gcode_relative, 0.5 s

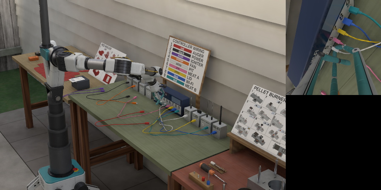R 684 -327 51, 49 2 -87, -87 0 -49, 40, tips 0 53 154, 11 8 201, -7 10 201. Base. Camera -837 -2693 1330, 45 80 -40, 87 -50 0

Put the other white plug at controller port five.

G91 G1 X4.1 Y0.5 Z0.7 A0.0 B0.0 C0.0 S26.2
